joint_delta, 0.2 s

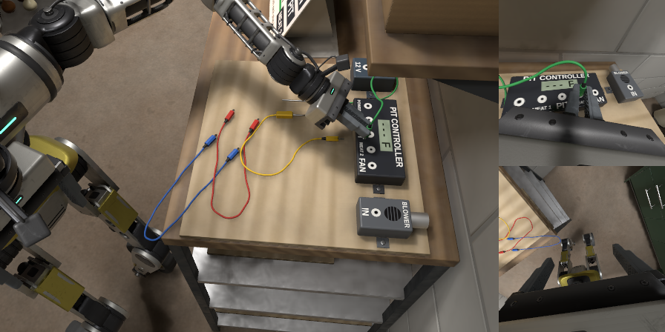R joints 137 34 -98 107 -47 98 -107, 324 -106 1194, 0 0 -100, 0 -100 0, 110. L joints 93 72 -111 94 34 -25 66, 601 413 966, 86 1 -50, 2 -100 1, 10. Torso joints 409. Base. Camera 667 -175 1667, -28 48 -83, 89 45 -4

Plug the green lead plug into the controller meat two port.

R499501501502500500501500 L445468539460440508549490 B500500500
